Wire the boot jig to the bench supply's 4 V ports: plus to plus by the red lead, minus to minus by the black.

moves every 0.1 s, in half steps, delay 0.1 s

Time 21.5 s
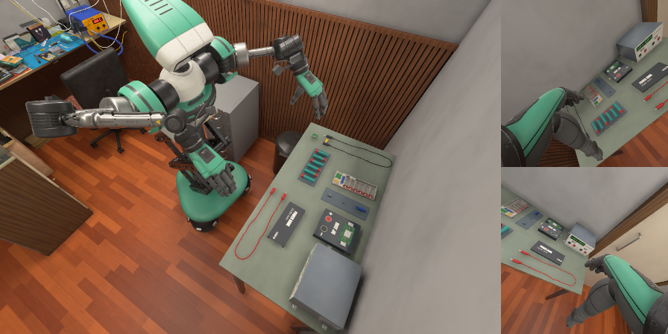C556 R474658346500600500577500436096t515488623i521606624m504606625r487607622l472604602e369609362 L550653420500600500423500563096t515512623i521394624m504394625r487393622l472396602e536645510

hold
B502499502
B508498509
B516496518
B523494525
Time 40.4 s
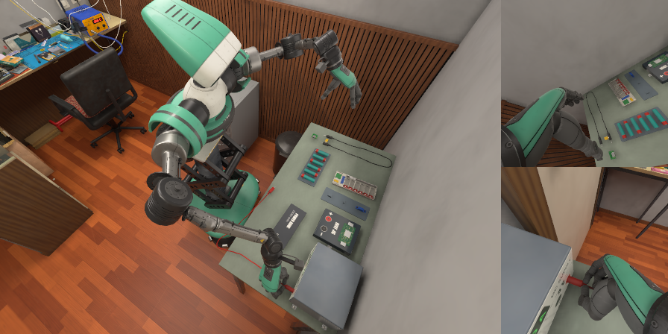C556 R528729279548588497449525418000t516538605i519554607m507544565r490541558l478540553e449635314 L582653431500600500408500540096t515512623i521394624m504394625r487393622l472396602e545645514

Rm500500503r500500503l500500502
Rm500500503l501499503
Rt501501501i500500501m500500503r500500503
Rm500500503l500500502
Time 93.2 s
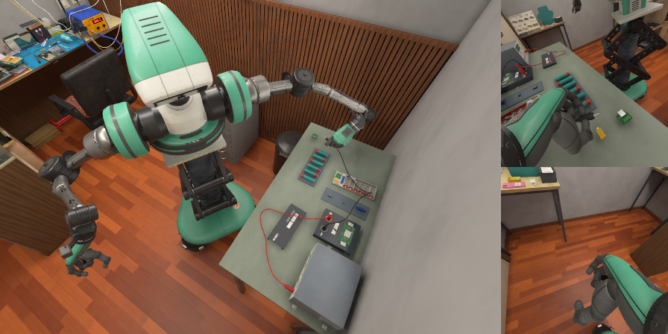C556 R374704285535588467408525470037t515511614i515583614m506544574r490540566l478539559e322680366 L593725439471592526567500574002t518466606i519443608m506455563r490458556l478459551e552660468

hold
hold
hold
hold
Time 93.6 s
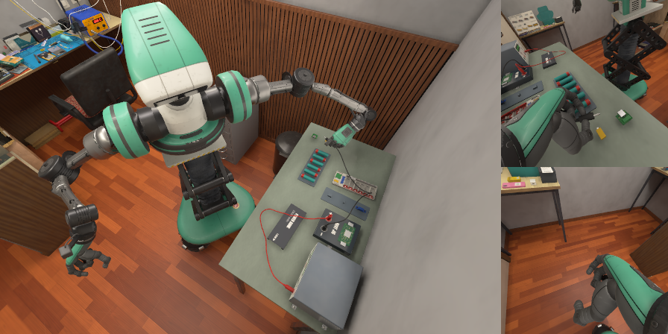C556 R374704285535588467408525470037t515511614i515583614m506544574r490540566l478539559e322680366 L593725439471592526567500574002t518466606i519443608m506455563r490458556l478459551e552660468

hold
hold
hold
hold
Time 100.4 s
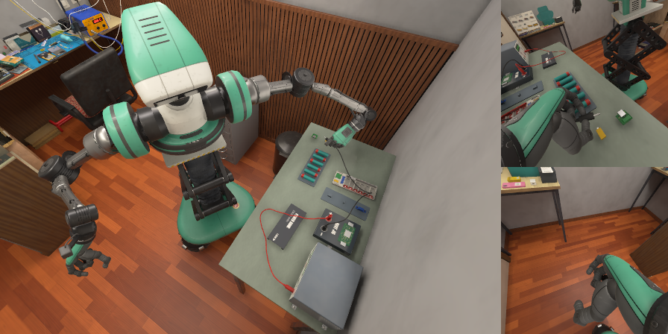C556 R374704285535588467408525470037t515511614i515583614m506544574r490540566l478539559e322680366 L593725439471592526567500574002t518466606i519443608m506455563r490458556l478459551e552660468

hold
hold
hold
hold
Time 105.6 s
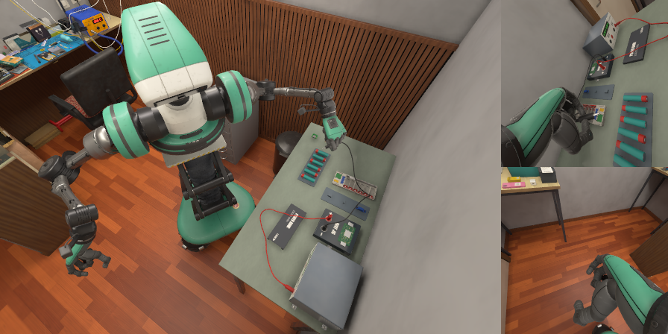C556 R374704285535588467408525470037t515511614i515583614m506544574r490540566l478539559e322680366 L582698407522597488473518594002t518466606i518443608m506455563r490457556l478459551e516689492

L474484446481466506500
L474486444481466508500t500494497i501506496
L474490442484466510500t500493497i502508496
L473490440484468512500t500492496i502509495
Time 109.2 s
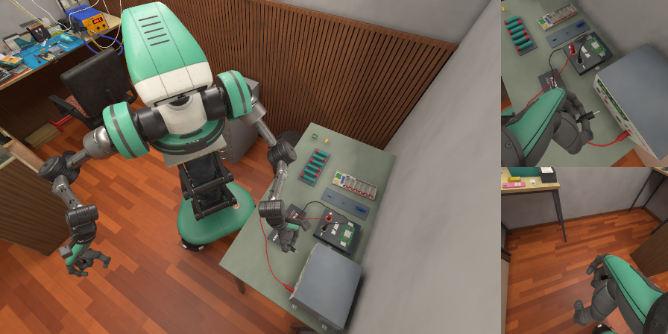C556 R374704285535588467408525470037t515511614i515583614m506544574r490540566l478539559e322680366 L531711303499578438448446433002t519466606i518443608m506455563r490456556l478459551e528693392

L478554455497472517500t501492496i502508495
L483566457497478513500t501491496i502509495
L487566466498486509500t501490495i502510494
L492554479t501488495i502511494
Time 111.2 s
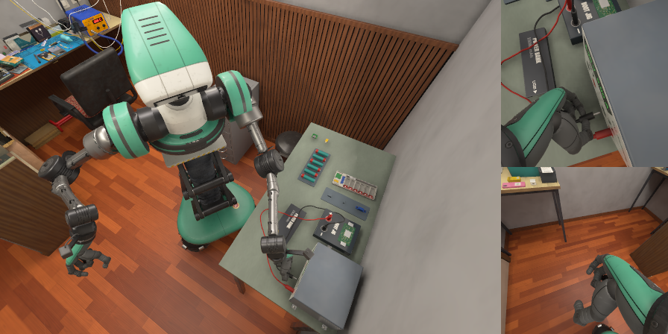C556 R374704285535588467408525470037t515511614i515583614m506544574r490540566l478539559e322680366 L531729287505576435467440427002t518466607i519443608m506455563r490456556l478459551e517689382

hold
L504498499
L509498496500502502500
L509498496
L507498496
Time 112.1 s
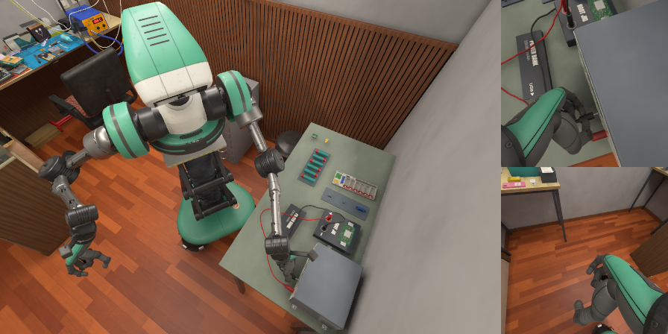C556 R374704285535588467408526470037t515511614i515583614m506544574r490540566l478539559e322680366 L534728286504576435467440427002t518466607i519443608m506455563r490456556l478459551e517688381

L509498496t501494497i501506497
L511498494t500492496i501508496
L511500496t501491496i502509496
Lt502490495i502510495
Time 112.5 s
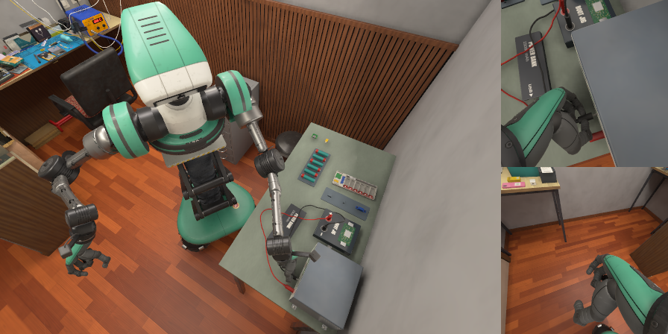C556 R374704285535588467408526470037t515511614i515583614m506544574r490540566l478539559e322680366 L535728286504576436467440427002t516465606i519443608m506455563r490456556l478459551e517687381

Lt502489495i502511494
Lt503488494i502512493
hold
hold
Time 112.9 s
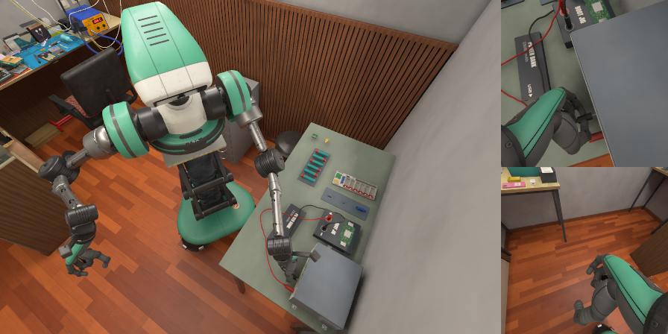C556 R374704285535588467408526470037t515511614i515583614m506544574r490540566l478539559e322680366 L535728286504576435467440427001t516465606i518443608m506455563r490456556l478459551e517687381

L507502496
hold
L505502497
hold
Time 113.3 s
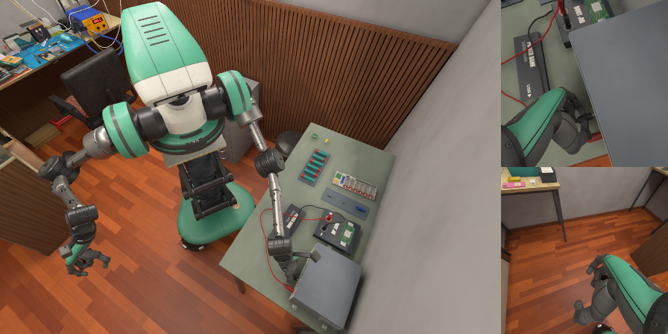C556 R374704285535588467408526470037t515511614i515583614m506544574r490540566l478539559e322680366 L536728285504576435467440427001t516465606i518443608m506455563r490456556l478459551e517687380

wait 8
Lt502489495i502511494m500500501r500501501
L502502502t502493497i501506496m500501504r500502503l501501502
Lt501500500i500499499m500500507r500502507l501502505
L500502502t501503501i499495500m500501509l501502508
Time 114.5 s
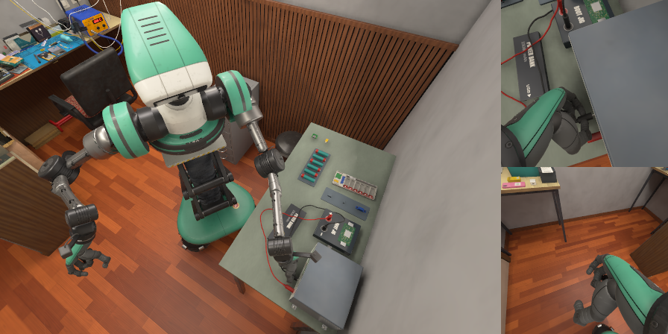C556 R374704285535588467408526470037t515511614i515583614m506544574r490540566l478539559e322680366 L536728285504576435467440427001t516465606i518443608m506456565r490458558l479459552e517687380

L489502504501504496500m500501507
L477504509501508494500i499497500r500500502
L474504512500510492500i500499500m500500502r500500502
L478504511501508494500r500500502l500500501
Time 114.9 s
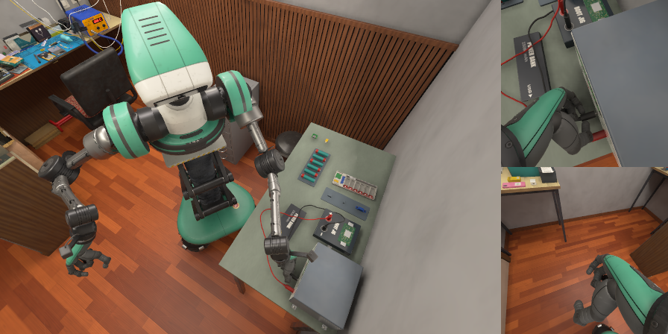C556 R374704285535588467408525470037t515511614i515583614m506544574r490540566l478539559e322680366 L533729287504576435462441428006t517468607i518438608m506457573r490459563l479461559e517690382

L485504507501506496500i500501500r500500502
L492500502r499501502
Lr499501502
Lr500501502
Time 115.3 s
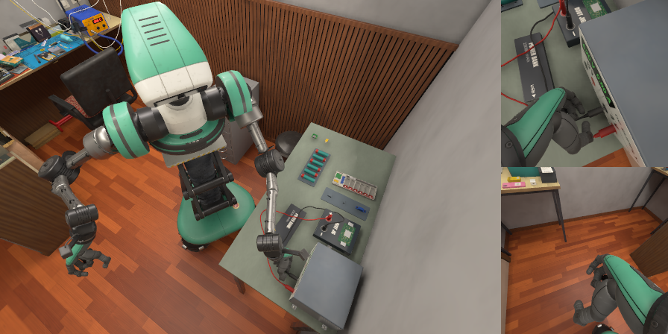C556 R374704285535588467408525470037t515511614i515583614m506544574r490540566l478539559e322680366 L530729288504576436457443430006t517468607i518438608m506457574r490460566l479461560e517691383

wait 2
L502498502
L505498503t500497500i500503500
Lt500495500i501505500r500499499
hold
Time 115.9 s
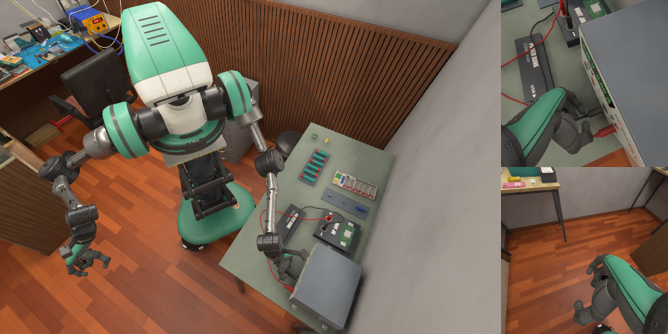C556 R374704285535588467408525470037t515511614i515583614m506544574r490540566l478539559e322680366 L531729288504576436458443430004t517467607i518440608m506457574r490460567l479461560e517691384

Lt500499498i500502498
Lt501493495i501507495m500500498r500500497l500500498
Lt500499500i500500501m500500501r500501500l500500499
Lt501498499i501504499m500500499r500500499
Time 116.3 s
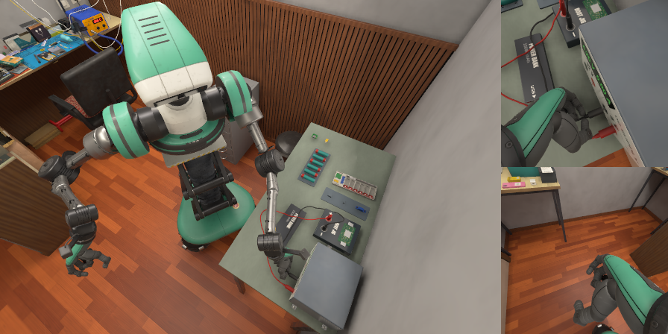C556 R374704285535588467408525470037t515511614i515583614m506544574r490540566l478539559e322680366 L531729288504576436458443430000t518462605i519445606m506457573r490460565l479461559e517691384

Lt501493496i502509496m500500497r500500497l500499498
Lt501491495i502511495l501500497
L505498497t501494497i501507497m500500497r500500497l501499497
L511498494t500496499i499505498m500500497r500500497l501499498
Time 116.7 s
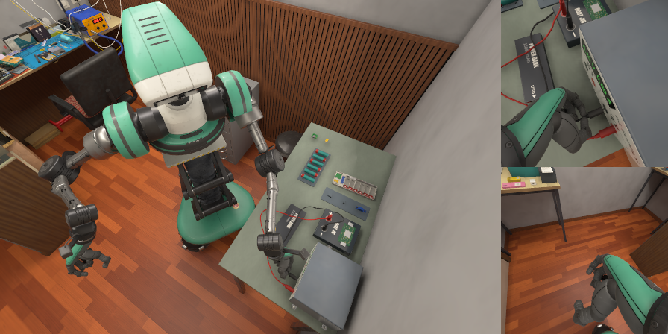C556 R374704285535588467408526470037t515511614i515583614m506544574r490540566l478539559e322680366 L530729288504576436458443430000t518462605i522446607m507457570r490460562l479461556e517691383

L514496491t500497499i498504498m500500497l500500498
L516496490t501498500i499503499m500500497r500500497l500500498
L518496490t502499500i500502500m500500497r500499498
L520498490m500499499
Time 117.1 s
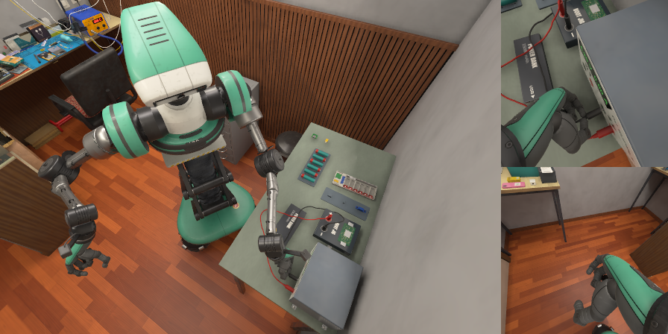C556 R374704286535588467408526470037t515511614i515583614m506544574r490540566l478539559e322680366 L531729287504577436458443430000t516463605i519446607m507456567r490460559l479460554e517690382

Lt501499500i500502500m500500501r500499501l500500501
Li500501500m500500503r500500502l500500502
Lt501500500m500500503r500500503l500500502
Lm500500503r500500503l501501502
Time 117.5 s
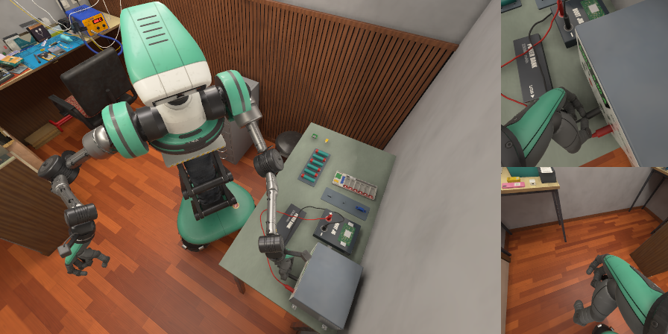C556 R374704286535587467408526470037t515511614i515583614m506544574r490540566l478539559e322680366 L531729287503576436458443430000t517462606i519445607m507456568r490459560l478460555e517690382

Lt500501500m500500503l501501502
Lr500500502
Lm500500502l500500501
L518500498l500500501
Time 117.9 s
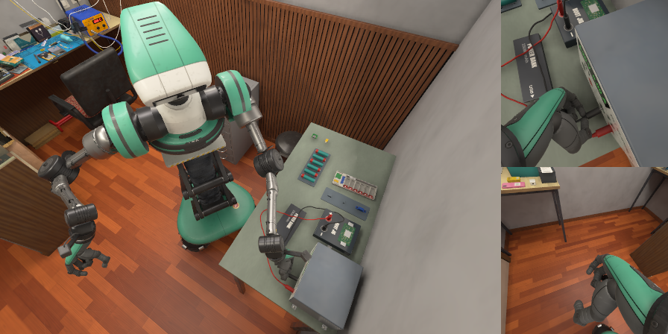C556 R374704286535587467408526470037t515511614i515583614m506544574r490540566l478539559e322680366 L531729287504576436458443430000t517463606i519445607m507457571r490459563l479461557e517690382

L515500503
L516500501r500500501l500500501
L517500494m500500501
L519498494
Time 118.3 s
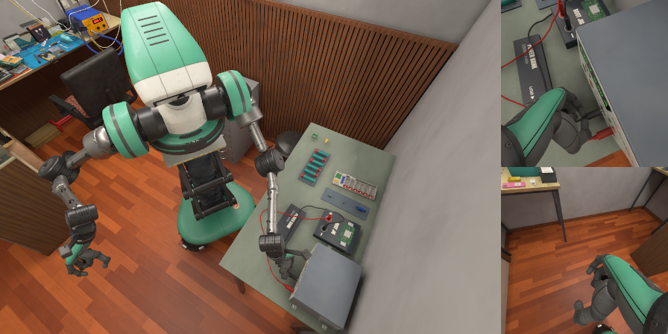C556 R374704285535588467408526470037t515511614i515583614m506544574r490540566l478539559e322680366 L532729288504576436458443430000t517464606i519445607m507457572r490459564l479461558e518690383

hold
hold
hold
L517498492
L517496492
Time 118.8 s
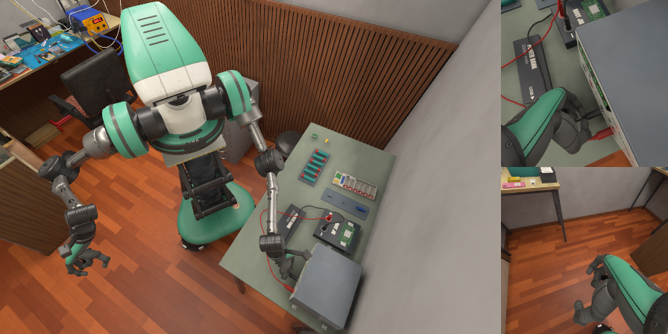C556 R374704286535587467408526470037t515511614i515583614m506544574r490540566l478539559e322680366 L532729288504577436458443430000t517464606i519445608m507457572r490459564l479461558e517690383

L519494492
hold
L521496492
L521496492t500499501i500499500m499500502r500500502l500500501
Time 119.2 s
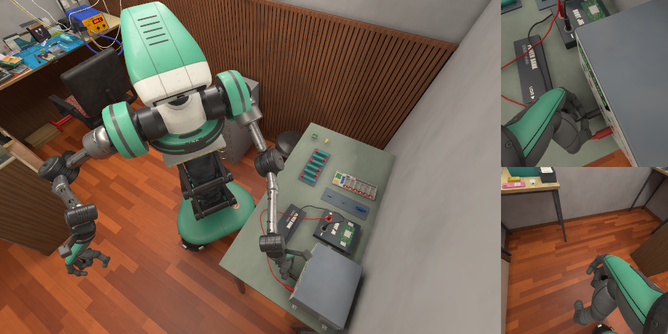C556 R374704286535587467408526470037t515511614i515583614m506544574r490540566l478539559e322680366 L532728287503577436458443430000t517464606i519444608m507457573r490459564l479461558e517690383

hold
Li500499500
hold
hold
L521498494i500501500
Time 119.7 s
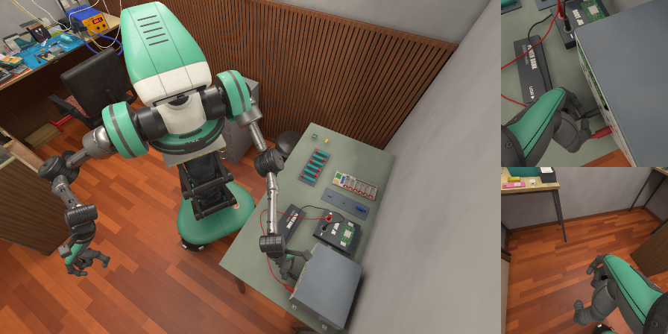C556 R374704286535587467408526470037t515511614i515583614m506544574r490540566l478539559e322680366 L532728287503577436458443430000t517463607i518442608m506457574r490459566l478461559e517690382

L521496494
L521496492i500502500
hold
L515498493i500503500
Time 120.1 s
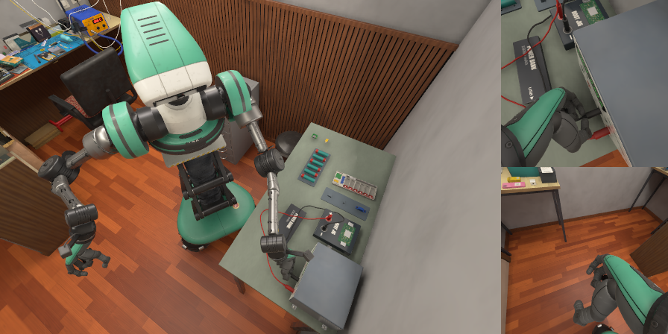C556 R374704286535587467408526469037t515511614i515583614m506544574r490540566l478539559e322680366 L533728287504577436458443430000t517463607i518442608m506457574r490459566l478461559e517689382

L517496492
hold
hold
hold
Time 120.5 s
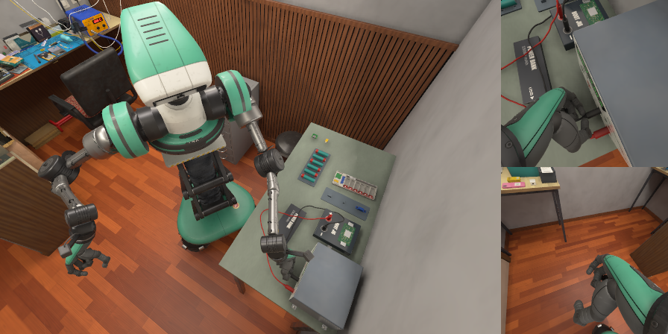C556 R374704286535587467408526470037t515511614i515583614m506544574r490540566l478539559e322680366 L533727287504577436458443429000t517463607i518441608m506457574r490459566l478461559e517689382

L509500496i500504500
L504500501
L498500502i501504499
L495498503t500503500i500500499
L493498504t500505500i500497499
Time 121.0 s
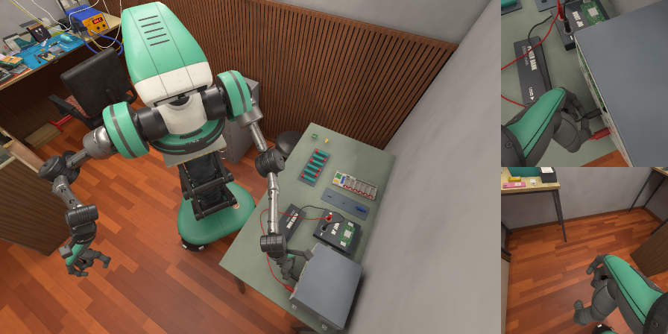C556 R375704285535588467408525469037t515511614i515583614m506544574r490540566l478539559e323680366 L533728287504576435458443430000t517463607i519444608m506457574r490459566l478461559e518690383

Li499495499
Lr499501500
hold
hold
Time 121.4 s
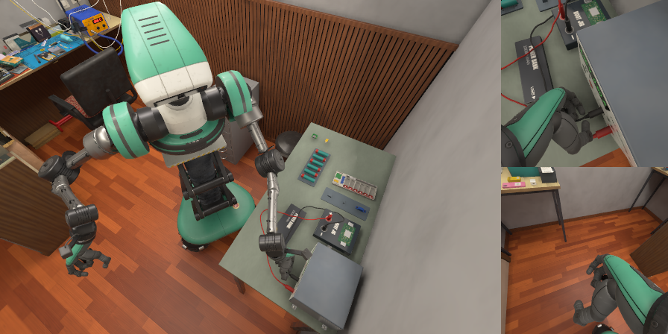C556 R374704285535588467408525470037t515511614i515583614m506544574r490540566l478539559e322680366 L532727288504576436458443430005t517467607i518439607m506457574r490460566l478461559e517690383

L500496502t500503500i499497501
L497484515t500504500i499496501e515502511
L494470528500504498500
L489454537495512497500
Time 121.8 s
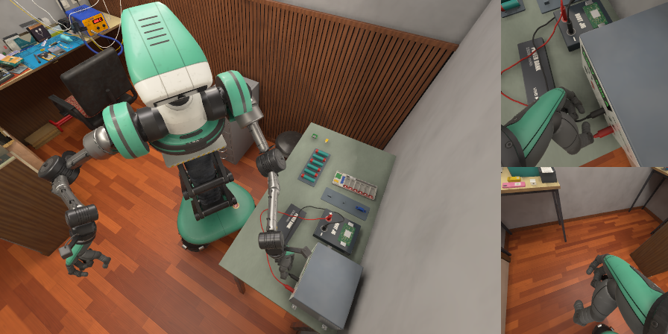C556 R374704285535588467408526470037t515511614i515583614m506544574r490540566l478539559e322680366 L531724290504576435456443430010t517471607i517435608m506457574r490460566l478461559e520691385

L481446545493522497500t500502500i500498500
L463448549491528496500t499507500i499493500
L445454548491530494500t499512500i499488499
L432462547491530494500t497515507i498485506e518522539
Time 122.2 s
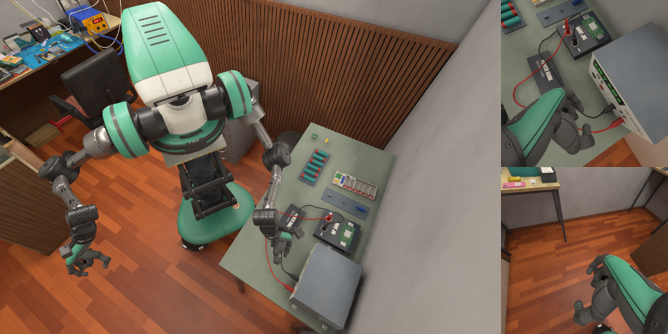C556 R374704285535588467408525470037t515511614i515583614m506544574r490540566l478539559e322680366 L523713301494572431442441444021t516478607i517428608m506457574r490460566l478461559e526697395

L426468546491528494500t498511506e515518534
L424470547491528494500t499506505
L427470544491526496500
L442478535493520497500
